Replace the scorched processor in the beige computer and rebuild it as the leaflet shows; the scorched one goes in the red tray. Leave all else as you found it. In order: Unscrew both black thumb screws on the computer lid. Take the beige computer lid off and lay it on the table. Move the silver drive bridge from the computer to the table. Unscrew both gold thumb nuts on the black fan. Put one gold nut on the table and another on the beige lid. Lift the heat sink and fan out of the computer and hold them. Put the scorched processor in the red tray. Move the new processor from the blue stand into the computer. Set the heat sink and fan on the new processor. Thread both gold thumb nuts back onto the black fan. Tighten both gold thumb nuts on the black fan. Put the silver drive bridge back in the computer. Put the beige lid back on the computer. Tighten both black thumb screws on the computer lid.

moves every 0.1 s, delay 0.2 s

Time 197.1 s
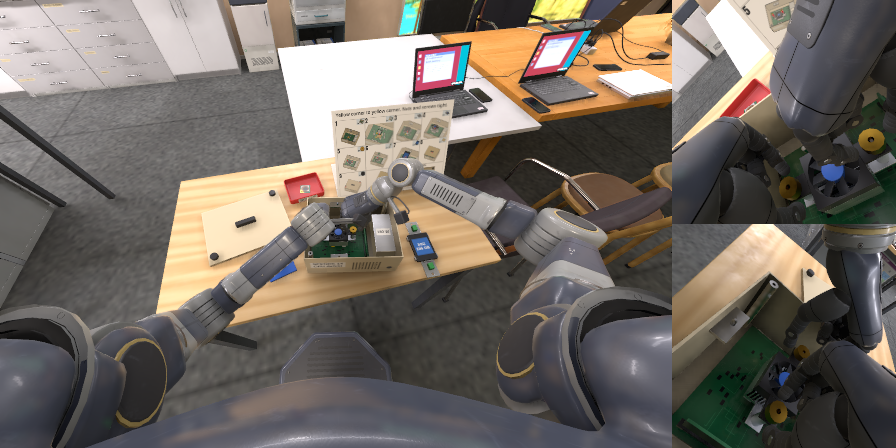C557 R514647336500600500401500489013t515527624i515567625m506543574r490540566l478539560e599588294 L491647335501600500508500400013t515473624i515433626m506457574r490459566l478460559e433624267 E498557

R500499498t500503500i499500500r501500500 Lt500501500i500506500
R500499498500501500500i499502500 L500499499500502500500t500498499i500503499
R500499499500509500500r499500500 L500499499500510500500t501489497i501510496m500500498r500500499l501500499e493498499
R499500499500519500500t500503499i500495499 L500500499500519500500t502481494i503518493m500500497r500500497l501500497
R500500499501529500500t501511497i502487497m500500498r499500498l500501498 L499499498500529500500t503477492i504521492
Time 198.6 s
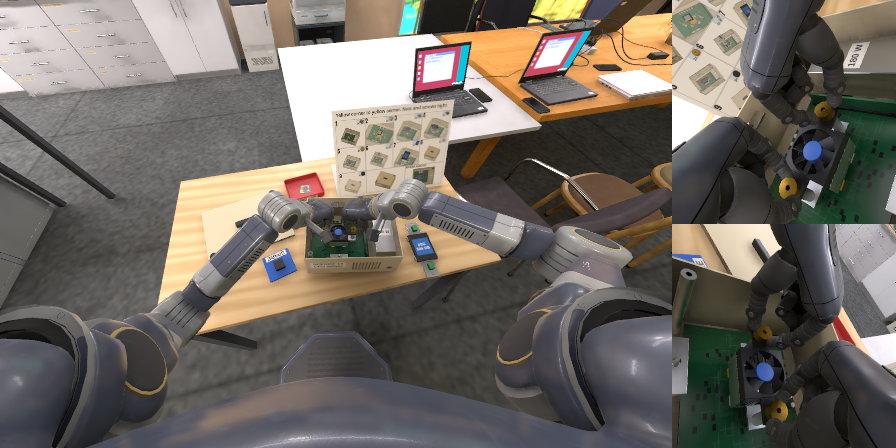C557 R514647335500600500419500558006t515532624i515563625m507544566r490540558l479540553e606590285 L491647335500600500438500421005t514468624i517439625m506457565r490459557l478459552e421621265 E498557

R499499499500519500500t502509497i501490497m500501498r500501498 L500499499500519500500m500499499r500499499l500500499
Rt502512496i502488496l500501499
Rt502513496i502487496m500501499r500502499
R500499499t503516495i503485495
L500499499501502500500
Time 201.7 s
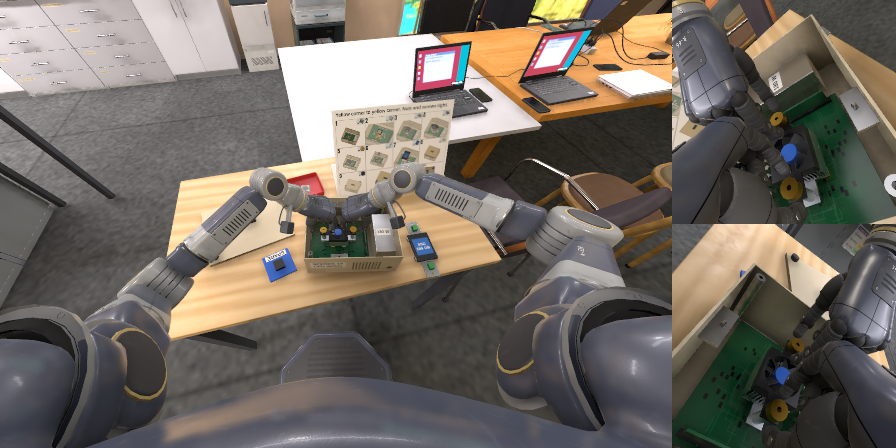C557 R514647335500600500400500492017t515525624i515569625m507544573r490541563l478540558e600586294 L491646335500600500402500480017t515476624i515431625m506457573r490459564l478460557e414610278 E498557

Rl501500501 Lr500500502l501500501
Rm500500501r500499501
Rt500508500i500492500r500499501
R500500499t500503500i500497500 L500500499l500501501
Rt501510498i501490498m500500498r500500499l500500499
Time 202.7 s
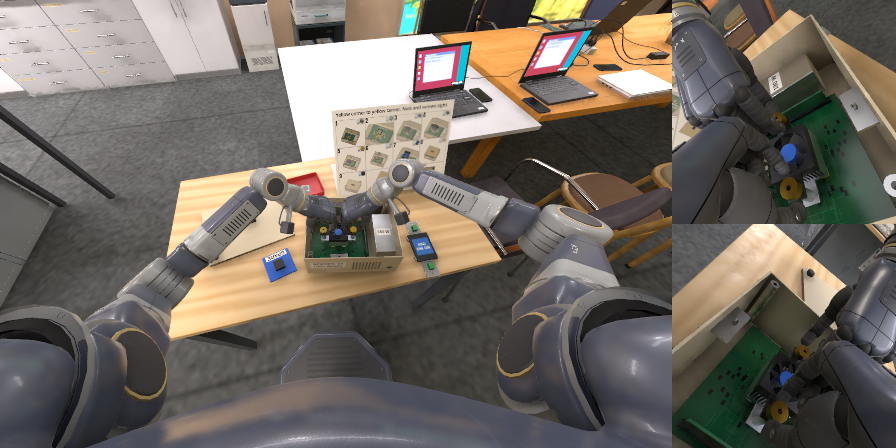C557 R514646335500600500401500488008t515531624i515563626m506544574r490540566l479539560e600586294 L491646335500600500402500481017t515476624i515431625m506457574r490460566l479461560e414610278 E498557

R501499499500524500500m500500497r500500497e512495491
R501499499500532500500t502521493i503480493m500500497r500500497l501501498
R500499498500535499500t503520493m500500497l501500498
R500499498500533499500t504519493i501480492m500500497r500500497l500500498
R500499499500524500500m500500497r500500497l500500498
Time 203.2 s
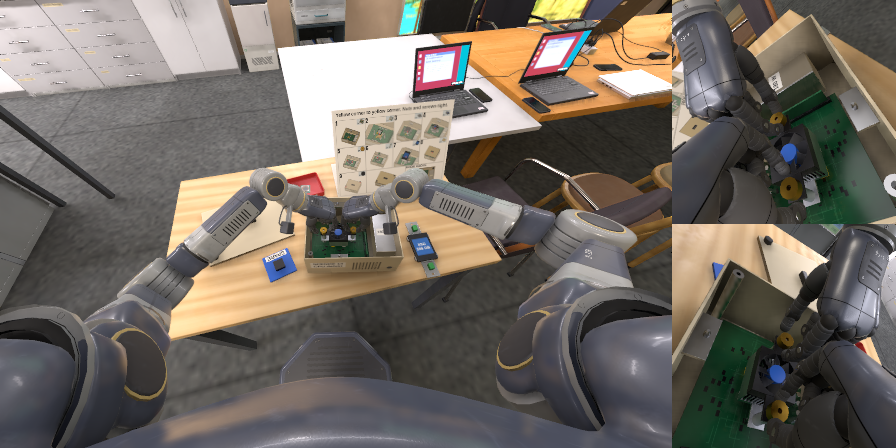C557 R514647335500600500406501535005t514533623i517562625m506544569r490540562l479540556e605583290 L491646335500600500402500481017t515476624i515431625m506457574r490460566l479461560e414610278 E498557

R500499500500512501500
Rm500500497r500501497l500501498
hold
Rm500500497l500501498
R500499499500508499500
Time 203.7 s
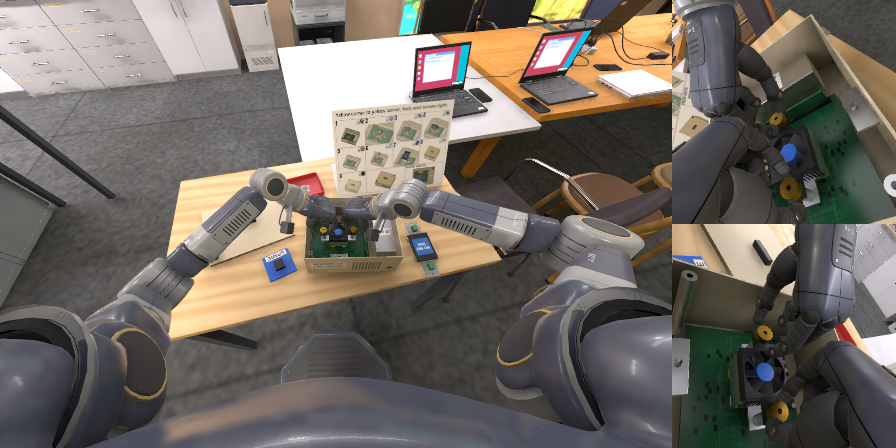C557 R514647335500600500416500555005t515533624i515562625m506544565r490541558l478541553e606585288 L491646335500600500402500481017t515476624i515431625m506457574r490460566l479461560e414610278 E498557

R500499498500521499500m500501498r500501499
R500499499500523500500
R500499499501513500500
Rr500501499l500501499
R500499499500500500500
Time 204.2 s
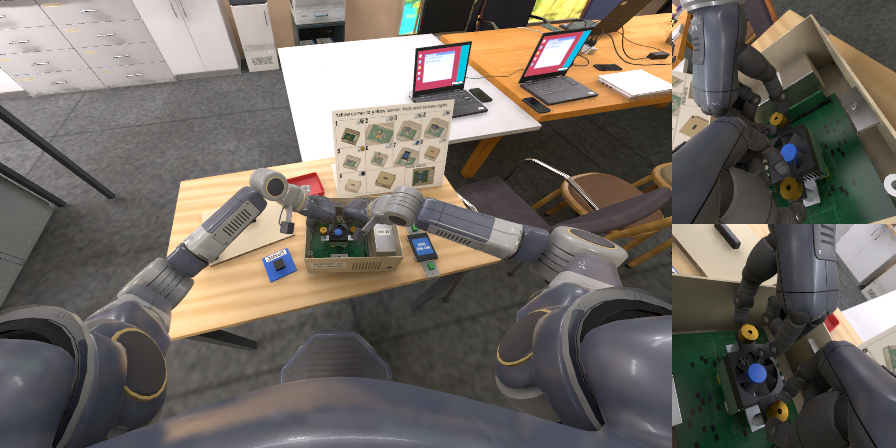C557 R514647335500600500433500574006t515533624i515561625m506545563r490542557l478541551e605591285 L491646335500600500402500480017t515476624i515431625m506457574r490460566l479461560e414610278 E498557

hold
hold
R500499499500514500500
R500499499500527500500
R500498499500520500500
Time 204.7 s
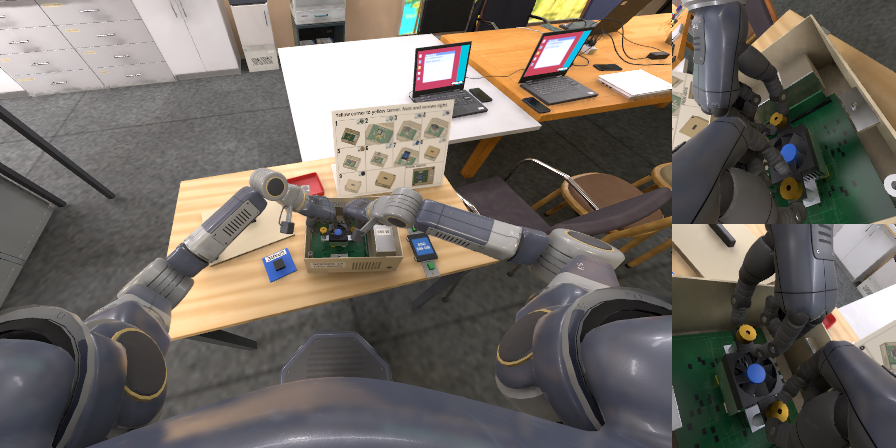C557 R514647335500600500440500580006t516533624i515561625m506545563r490542556l478542551e603594285 L491646335500600500402500481017t515476624i515431625m506457574r490460566l479461560e414610278 E498557

hold
hold
hold
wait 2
R500498498
hold
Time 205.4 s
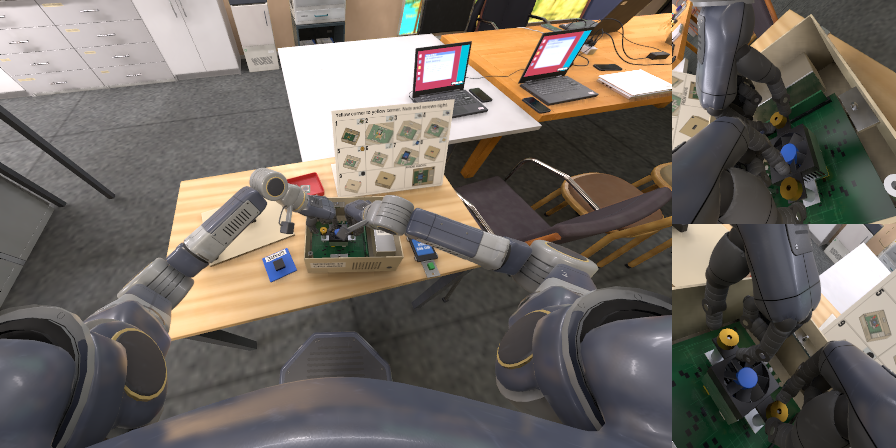C557 R514646335500600500455500589006t516533624i515562625m506545563r490542556l478542551e600599284 L491646335500600499402500480017t515476624i515431625m506457574r490460566l479461560e414610278 E498557

hold
R500498498500515500500e490508502
R500498498500527500500
R500498499501519500500
R500498499501507500500
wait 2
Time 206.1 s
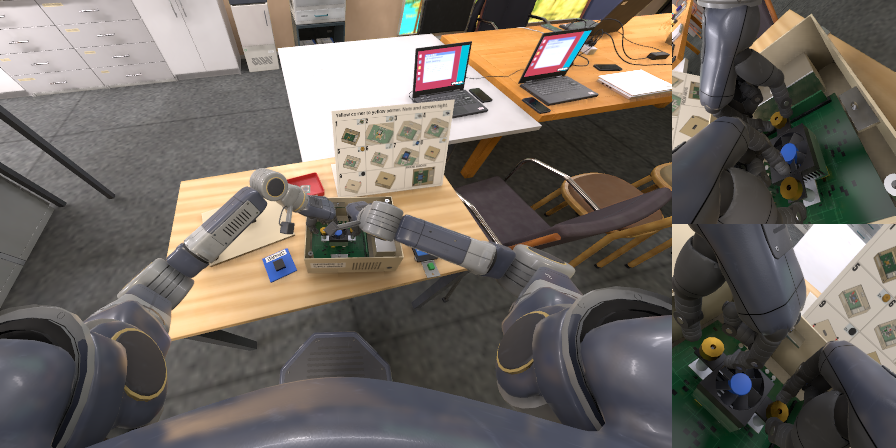C557 R514647335500600500479500598006t516533624i515562625m506545563r490542556l478542551e595604284 L491647335500600500402500481017t515476624i515431625m506457574r490460566l479461560e414610277 E498557

R500499499t501510497i502489497
Rt499500500i500500501 L500500499
Rt500499500i500502500
R501498499499497499500t500497500i500503500 L500499499
R500499499499479499500t500497500i500503499e516483502
R500500499500461500500t500495500i500504500m500500502r500499502l500499501 L500499498
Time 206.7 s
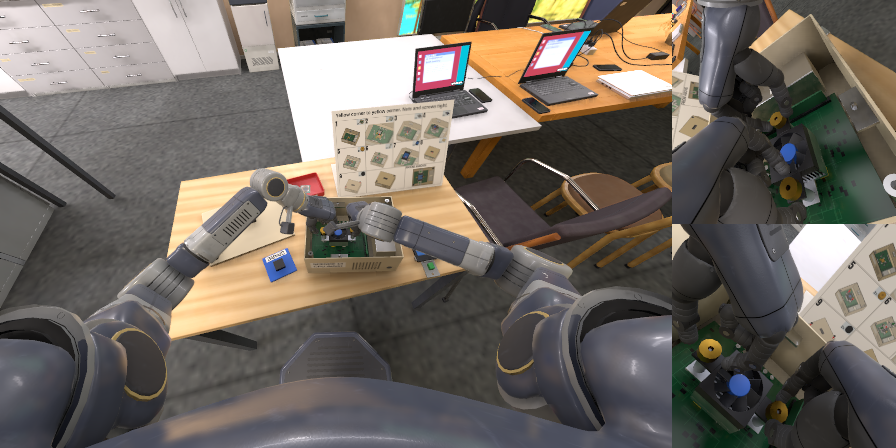C557 R514646335500600500478500597009t515531624i515564625m506545563r490542556l478542551e595604284 L491647335500600500402500481017t515476624i515431625m506457574r490460566l479461560e414610278 E498557

R501500498500456500500m500497504r500498506l501497503
R501499498500458501500t500497500m500498508r500499505l500499504e520456513
R500499499500461501500m500499507r500499503l501498504
R500499500500464501500t500499501i500501500m500500503r500500502l501499506
R500499500500465500500m500500502r500500502
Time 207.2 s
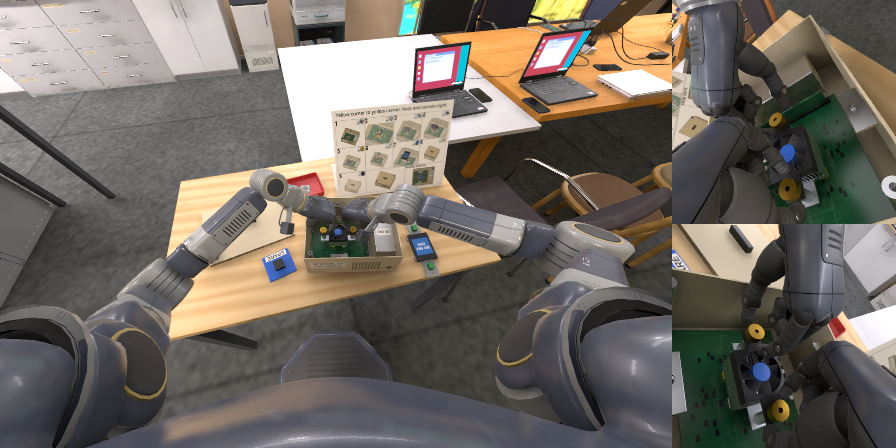C557 R514646335501600500417501556015t515526624i515568625m506543570r490541561l478540554e606583289 L491646335500600500402500480017t515476624i515431625m506457574r490460566l479461560e413610278 E498557

R500499500500463500500m500500502r500500502
R499499499500461501500r500500502
R499499498500467502500m500500502r500500502l500500501
R499499498500483501500m500501502r500500502
Rr500500502
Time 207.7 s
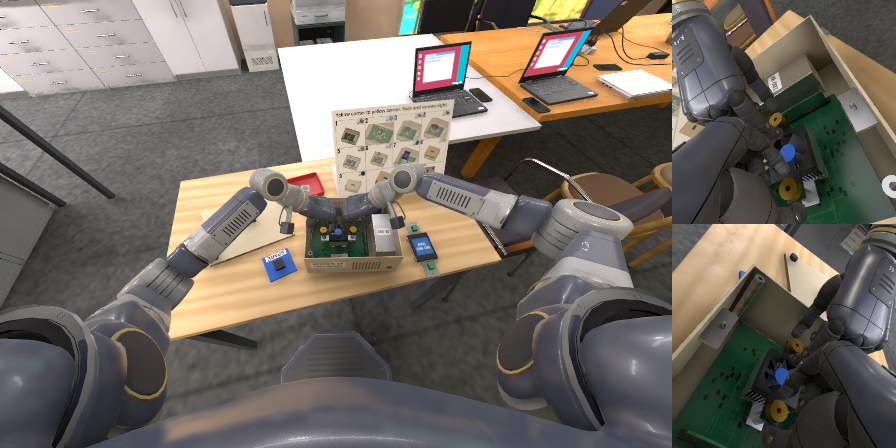C557 R514646335500600500400500492016t515525625i515569625m507543573r491540564l479539559e601582295 L491646335500600500402500480017t515476624i515431625m506457574r490460566l479461560e414610277 E498557

hold
R501499499500500500500
hold
hold
hold
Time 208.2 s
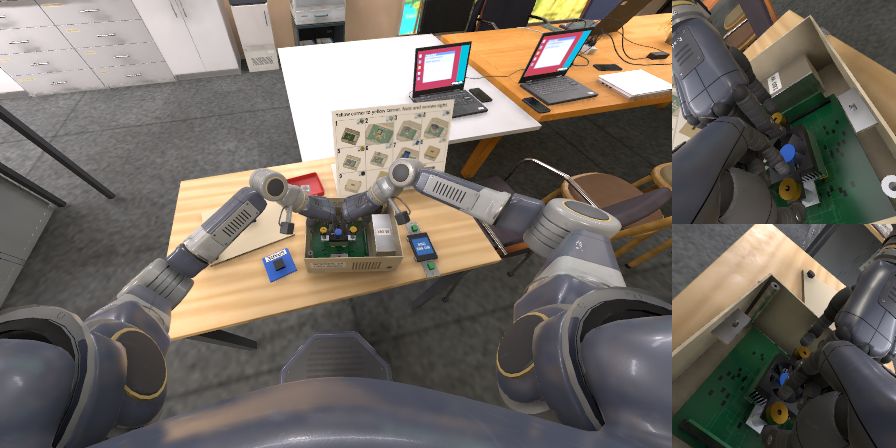C557 R514646335500600500401499488017t515525625i515569625m507543574r491540566l479539560e600583295 L491646334500600500402500481017t515476624i515431625m506457574r490460566l479461560e414610277 E498557

R499500499
R500501499
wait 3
R499500499t500506500i500495500
hold
Rt500506500i500495500
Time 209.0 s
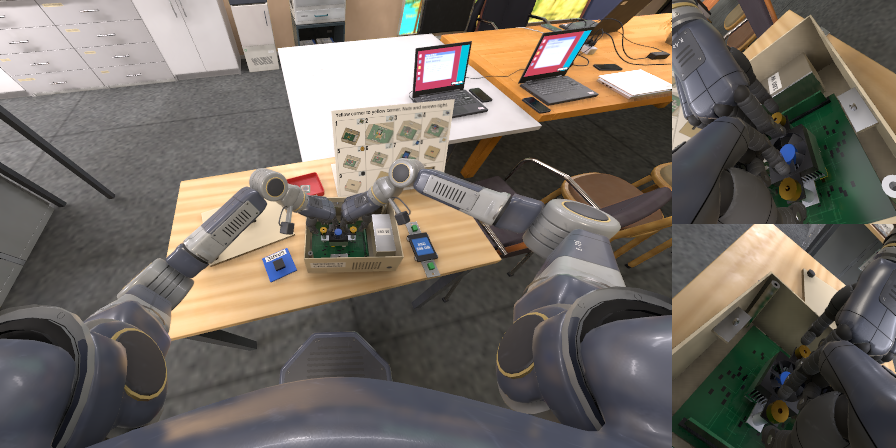C557 R514646335500600500401500488016t515526625i515569626m507543574r491540566l479539560e600583295 L491646335500600500402500481017t515476624i515431625m506457574r490460566l479461560e414610277 E498557

Rt500505500i500495500
Rt500502500
R500499499500502500500t500507498i500494498m500500499r500500499l500500499
R500499499500510500500t501516495i502486495m500500497r500500497l500500498
R500499500500519499500t502522492i503480492l501500497
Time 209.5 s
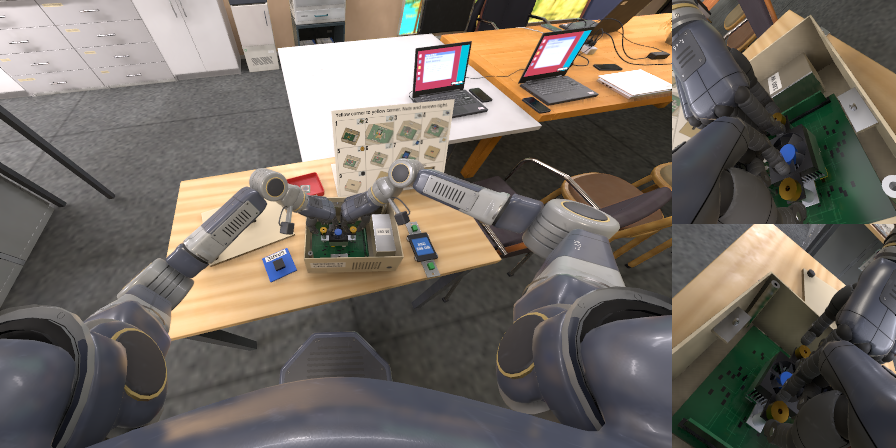C557 R514646335500600500401500489008t515531625i515563626m507543574r491540566l479539560e600583295 L491646335500600500402500481017t515476624i515431625m506457574r490460566l479461560e414610277 E498557

R500499500500528499500t503522491i504480492m500500497r500500497e512490493
R500499499501533500500t503523491i504478492m500500497r499500497l501501497e512493491
R500499499501533500500m500500497e509505488
R500499499500530500500m500500497r500500497l500500498
R500499499500520500500m500500497r500501497l500500498
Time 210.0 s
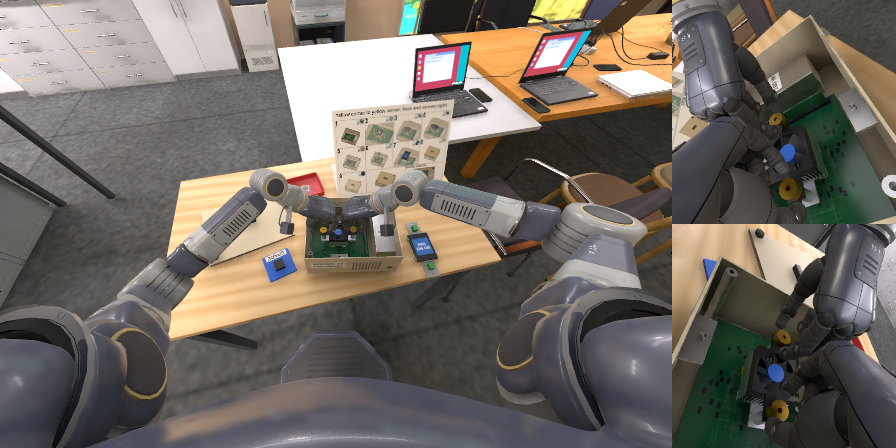C557 R514647335500600500408500539005t515533624i517562625m507544569r490540561l479540556e606582290 L491646335500600500402500481017t515476624i515431625m506457574r490460566l479461560e414610278 E498557

hold
R500499499500501500500i503478491m500500497r500501497l500501498
hold
R500499499500502500500
R499499499500513500500m500501498r499501499l500501498
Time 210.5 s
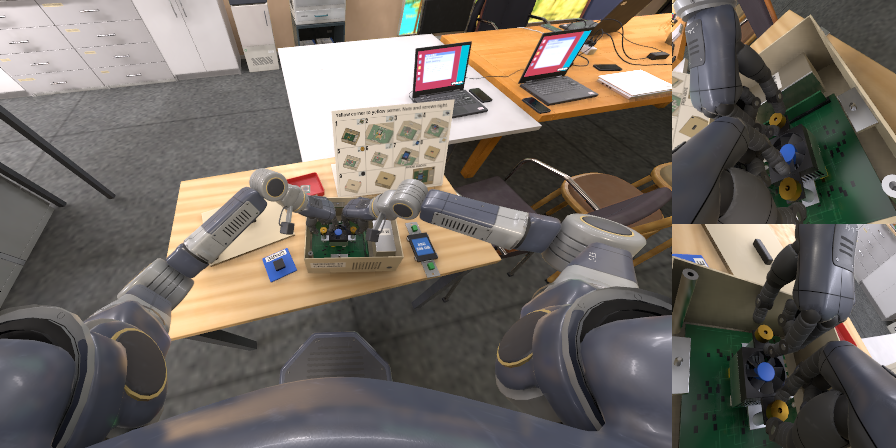C557 R515647335500600500416500555005t515533624i518562625m507544565r490541557l479540553e606584288 L491646335500600499402500481017t515476624i515431625m506457574r490460566l479461560e414610277 E498557

R499499499500524500500
R500499499500520500500
Rt506523492r500501499l500501500
hold
hold
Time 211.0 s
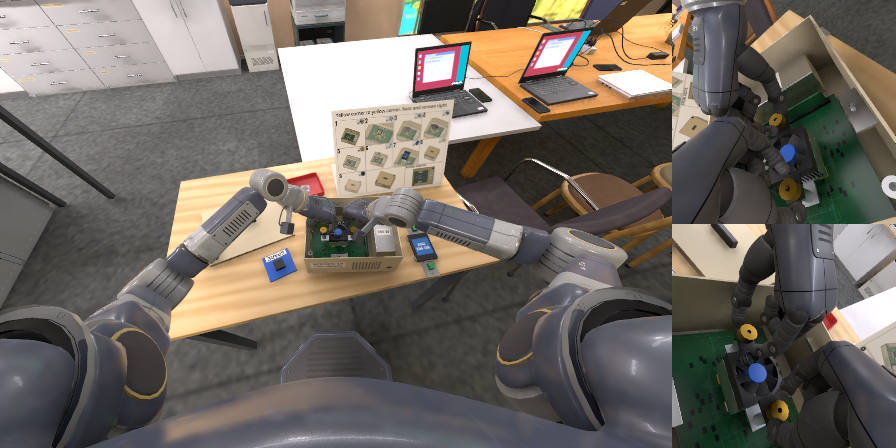C557 R514647335500600500433500574005t513533624i519562625m507545563r490542556l478541551e605591286 L491646335500600500402500481017t515476624i515431625m506457574r490460566l479461560e414610278 E498557

hold
Rt505519494i500482493 L500500499
Rt502507498i500493498
Rt500499500i501500500
R500499499500498500500t499498500i501502500 L500499499500497500500
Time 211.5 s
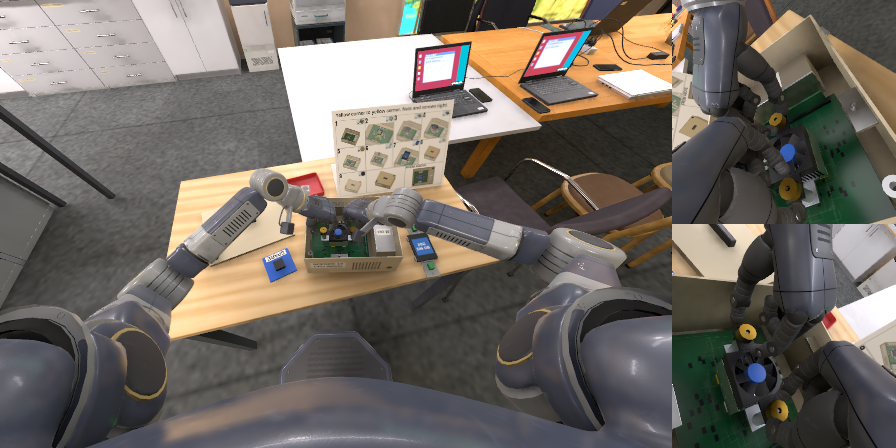C557 R514647335500600500433500574006t515532625i517562625m507545563r490543556l478542551e605591286 L491647335500600500402500481017t515476624i515431625m506457574r490460566l479461560e414610277 E498557

R500500498500485500500t499497500i501503500 L500499499500483500500
R500500498500472500500t499497500i500504500 L500499499501469500500
R500499499500467500500t500494500i499506500m500499504r500499502l500500502 L500499499501463500500
R500499500500466500500i498506500m500500506r500498506l501498505 L500499499500462500500e511516482
R500499500500466500500i497504500m500500506r500499505l501497505 L500499499500463500500
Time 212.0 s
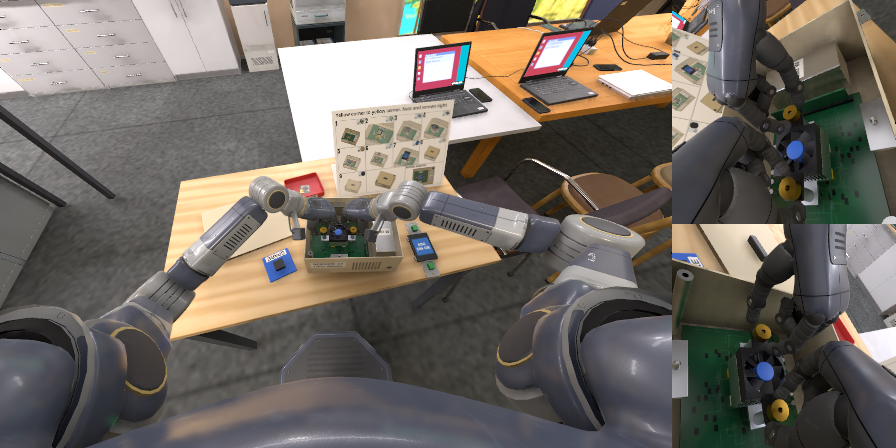C557 R515647335500600500412501547013t514528625i518567626m507544564r490543556l478542551e606581290 L491646335500600500417500444017t515476624i515431625m506457574r490460566l479461560e415616270 E498557

R499499499500476501500i498501500m499500506r500499503l501498505 L500499500500474500500
R498499498500490501500i499498500m499499505r500498503l500500503
Rm500499504r500498503l500500502 L499500499500498501500
Rt501500500m500500502r500499503l500500502
Rm500500501 Lt500498500i500501500
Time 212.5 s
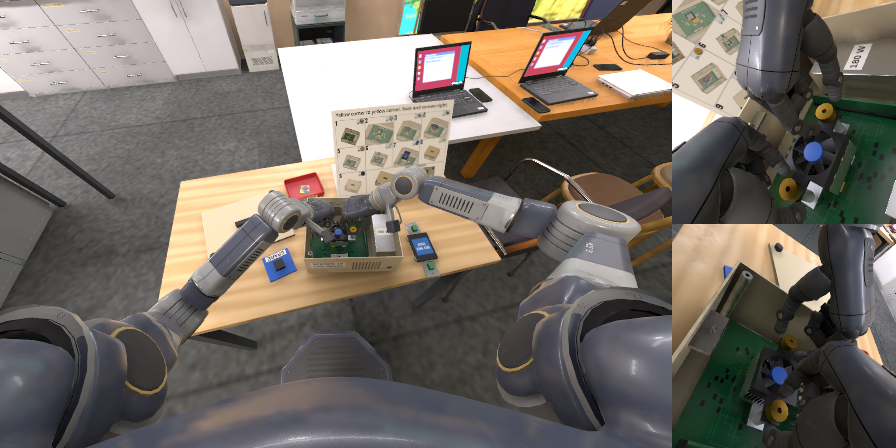C557 R514647336500600500401500514017t514524625i516570626m506543573r490539563l478540558e604581293 L491646335500600500444500417017t515476624i515431625m506457574r490460566l479461560e420621265 E498557

Ri499500500r500501501l501500501 Lt500495500i500510500
Rr500501501 L500500500t500495500
Rr500501501 Lt500495500i500505500
Lt500495500
Rr500500501 L499499498
Lt500495498i501509498m500500499r500500499l500500499
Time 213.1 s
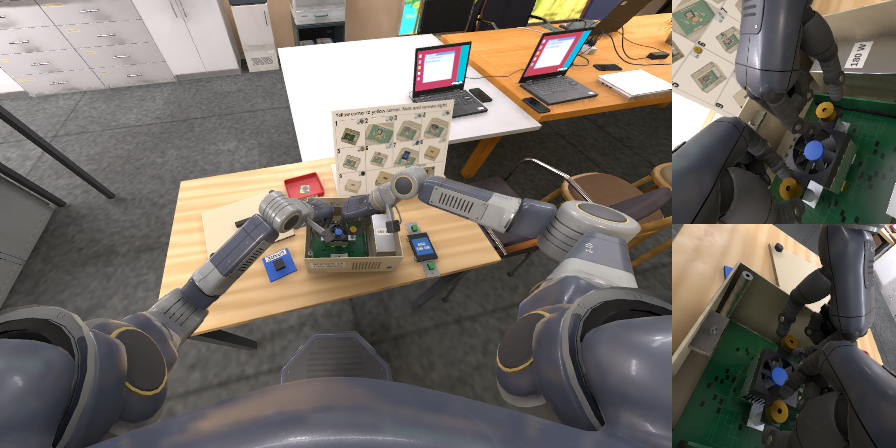C557 R514647335500600500401500514017t515525625i515569626m506543574r490540565l479539559e604581293 L491646335500600500443500418008t515471625i515437626m506457575r490460566l479461560e420621266 E498557

L500499499500505500500t501487495i503518494m500500497r500500497l501500498
L500499500500513500500t502480492i505526490l501500497
L499499499500520500500m500500497r500500497
R500499499 L499499498500525499500t502479493m500500497r500500497l501500497
L499499498500526499500i504523491m500500497r500500497
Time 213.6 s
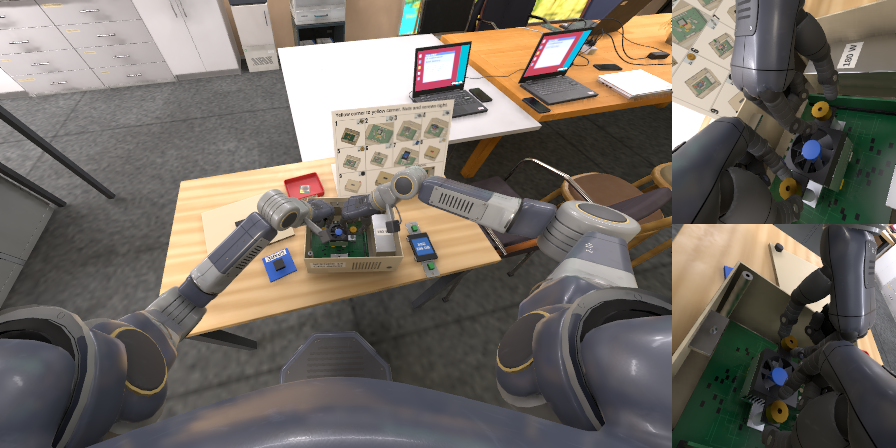C557 R514647335500600500401500514017t515525625i515569626m506543574r490540566l479539559e604581293 L491646335500600500433499426005t515469624i515440625m507457572r490460564l479461557e417619268 E498557

L499499499500524500500m500500497r500500497l501499497e489484516
L499499499500516500500m500500497r500500497
Lm500500497l500500498
L499499499500501500500m500500497r500499497l500500498
hold
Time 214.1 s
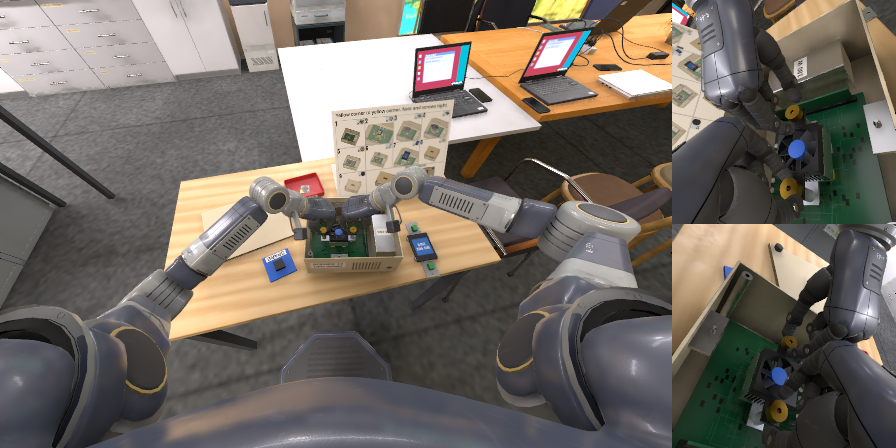C557 R514647335500600500401500514017t515525625i515569626m506543574r490540566l479539559e604581292 L491647335500600500410500457005t516468624i515439626m507456568r491460559l480460554e413613273 E498557

L500499499500501500500m500500497l500499499
L499499499500511500500
L499499499500524500500m500499498r499499499
L500499499500521500500
L500499499501510500500t502480493r499499499l500499499
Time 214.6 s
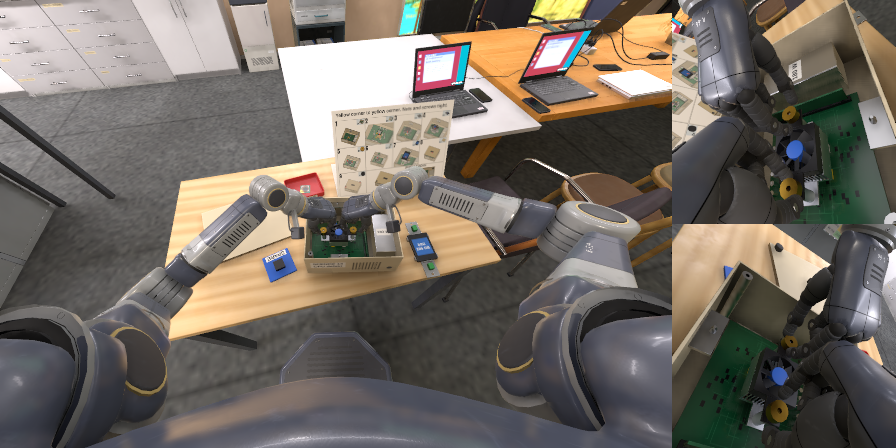C557 R514647335500600500401500514017t515525625i515569626m506543574r490540566l479539559e604581293 L491647335500600500405500468005t516468624i516439626m507456564r491459557l479460552e413610277 E498557

hold
hold
R500500499 Lt501487496i503515495
L499500499t500497499i500504499
Lt500501500i500499500
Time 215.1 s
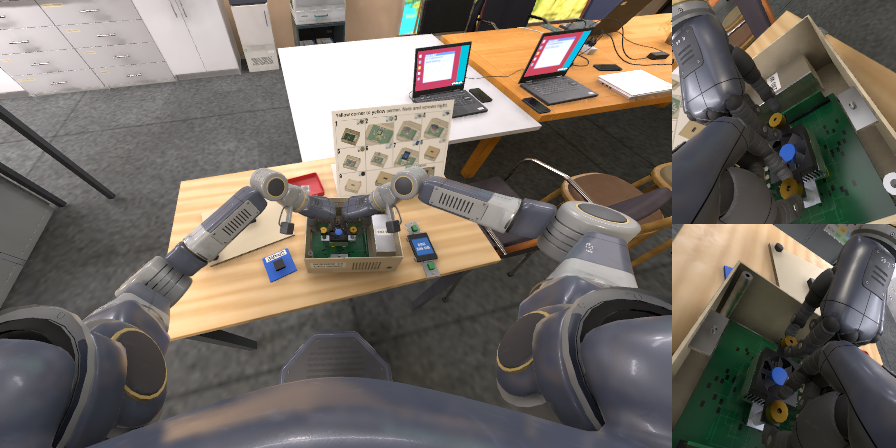C557 R514647335500600500401500514017t515525625i515569626m506543574r490540566l479539559e604581293 L491647335500600500402500482006t516468624i516440626m507455563r490458556l478459551e413609278 E498557

R499499499500497500500 L499499499499497500500t500502500i499498500
R499499499500485500500 L499499499499480500500t500503500i499497500
R500499499500475500500 L500500499500461500500t500505500i499494499m500500501r500500501l500501501
R499499498500482500500 L500500498501453500500i500493499m500500504r500500503
R499499498500494500500 L500499498500452500500m500501504r500501504l500502505
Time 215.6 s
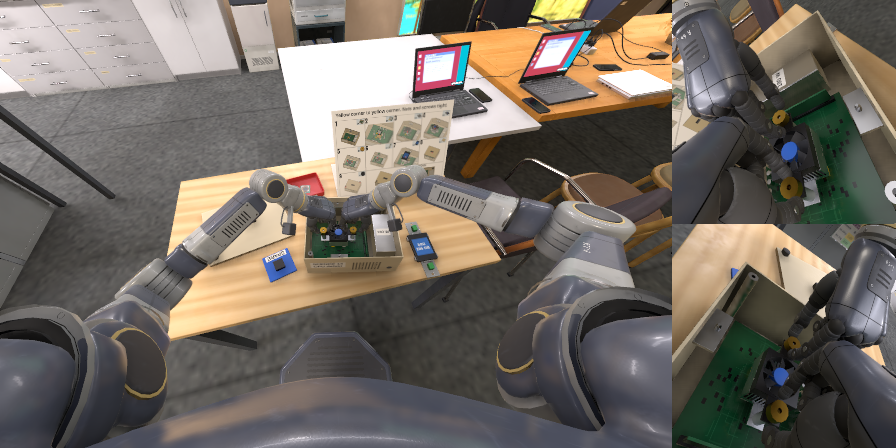C557 R514647335500600500400500499017t515525625i515569626m506543574r490540566l479539559e601583294 L491647335500600499408500462011t516471624i515436626m507455563r490458556l478459551e413614272 E498557

R500499499500499500500 L501498499500452500500i500498500m500502508r500502507
L501499500500452501500m499501507r500501505e527514495
L500500500500452501500i500501500m499500506r500501505l501500502
L500500499500455501500m500500502r500500502l501500502
L500500498501472501500m500499502r500500502
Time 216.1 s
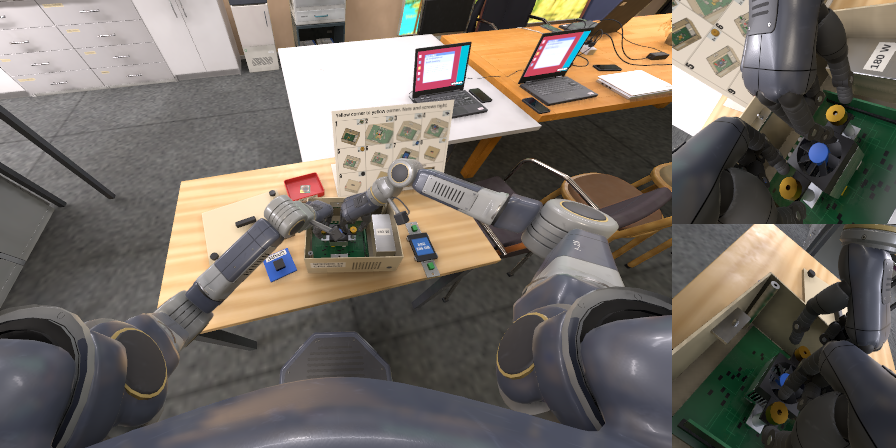C557 R514647336500600500401500488017t515525625i515569626m506543574r490540566l479539559e600583296 L491646335501600499474499403016t515475624i515430625m506457572r490460563l478461556e427623266 E498557

Ll500500502
hold
Ll500500502
R500500499t500505500i500495500 Lt500497500i500503500
Rt500506500i500494500 Lt499491500i500510500
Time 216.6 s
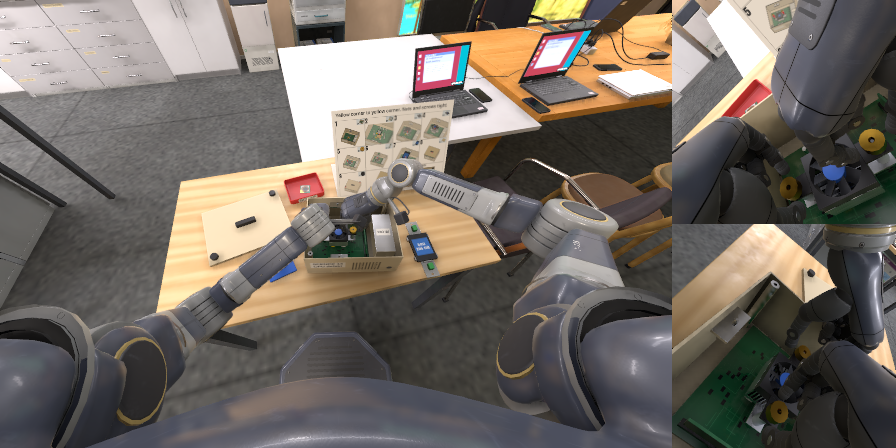C557 R514647335500600500401500488017t515525625i515569626m506543574r490540566l479539559e600583295 L491647335500600500508500400017t515475624i515430625m506456574r490460566l478461559e431624268 E498557

R500501499t500506500i500494500 L500500499t500495499i500505499m500500499l501500500
R500500499t500505500i501493500 Lt500499500i500502500m500501500
Rt500501499i500497499 Lt500499500i500502500
R500499499t501509497i502489497m500500499r500500499l500500499 L500499499t501491498i502511498m500500499r500500499l500500499
R500499499500502500500t501517494i503482493m500500497r500500497l500500497 L500499499500501500500t502482495i503519494m500500497r500500497l500500497
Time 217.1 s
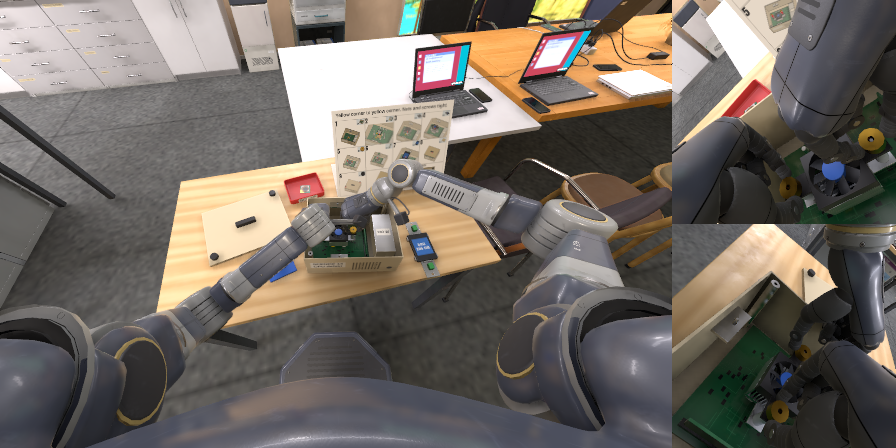C557 R514647335500600500401500488008t515531625i515563626m506543574r490540566l479539559e600583295 L491647335500600500507500400009t515470624i515435625m506457574r490460566l479461559e431624268 E498557

R500499499500510500500t502522492i504477491e506495497 L500499499500510500500t502479492i504522491m500500497l501500497e492499499
R500499499501520500500m500500497r500500497 L500499499500520500500m500500497r500500497
R500498499501527499500m500500497r500500497l501501498 L500499499500527500500t503479493i503521492m500500497r500500497l501499497
R500499499500529500500m500500497l501501498 L500499499500529499500t503479493m500500497
R500499499500519501500m500500497r500500497l501501498e506491498 L500498499500519499500t504479493m500500497r500500497
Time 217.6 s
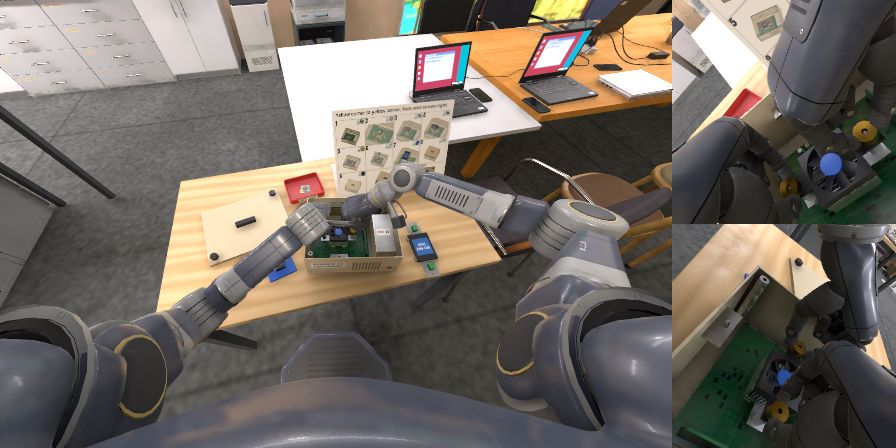C557 R514647335500600500400500509005t514533624i516561625m506543570r490540563l479539557e604581293 L491647335500600500487500401005t514468623i518439625m506457571r490460563l479461556e427623265 E498557

Rt504521493m500500497r500500497l500500498 Lm500500497r500499497l500500498
L500499499
Rt505521492m500500497r500501497l500500498 Lt505479493m500500497r500499497l500499498
hold
hold
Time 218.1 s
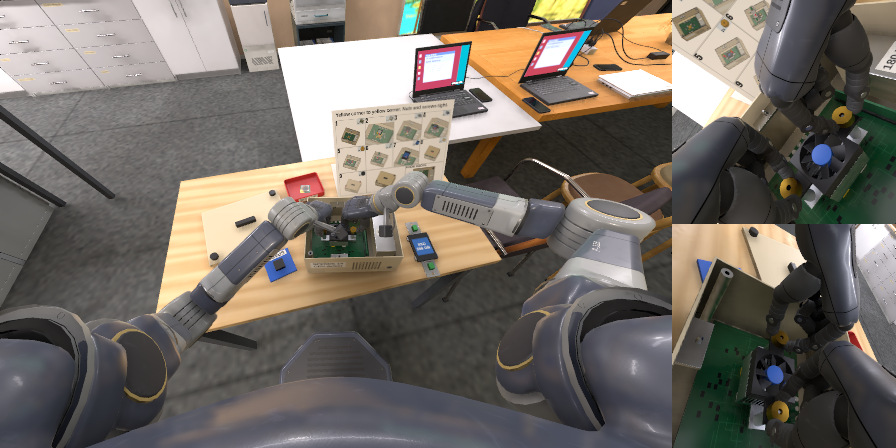C557 R514647335500600500405500531005t514533624i516561625m506544566r490540558l479540553e606578292 L491646335500600500465500406005t514468624i518439625m506457566r490459558l479460553e424623264 E498557

Rt505521492m500501498r499501499l500501499 Lt505479492m500499498r500499499l500499499
L501499498
hold
Rr500502499l500501499 Lm500499499r499499499
hold
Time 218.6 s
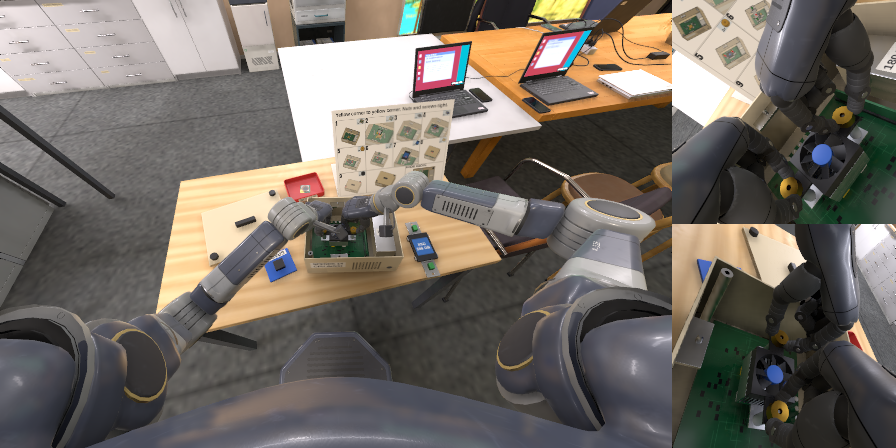C557 R514647335500600500405500531006t515533624i516561625m506545563r490541557l478541552e606578292 L491646335500600500465500406005t515468624i518439625m506456563r490458556l478459551e424623264 E498557

hold
R500499499500515499500e501506496 L501498499500515500500e488492506
R500499499500527499500e502515490 L501498499500527500500
R500498499500519500500 L500498498500519500500t506479492
R500498499500507501500 L501499498500507500500
hold
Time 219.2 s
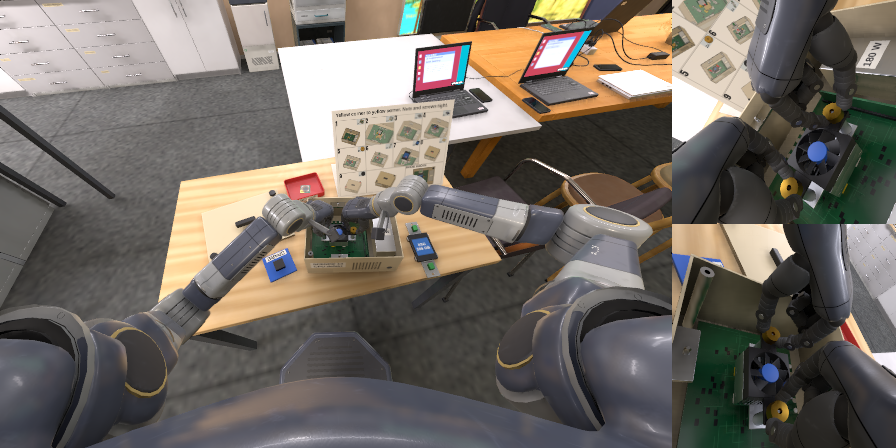C557 R515647335500600500415501552006t515533624i516561625m506545563r490543556l478542551e607583289 L491647335500600500444500417006t516468624i517439625m506455562r490457556l478458551e419620266 E498557

Rt506521493i503479492 L501498498
hold
hold
hold
R500498498
